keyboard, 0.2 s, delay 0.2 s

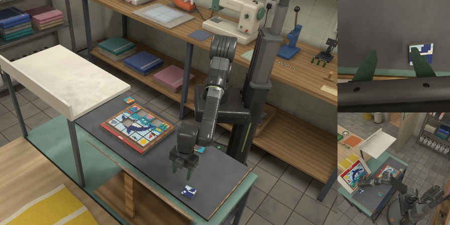R 116 1009 837, 0 100 0, 85 0 -53, 56. Base. Camera 1081, 4 63 77, 100 -6 0

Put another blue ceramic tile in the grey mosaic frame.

> d9 f9 s14
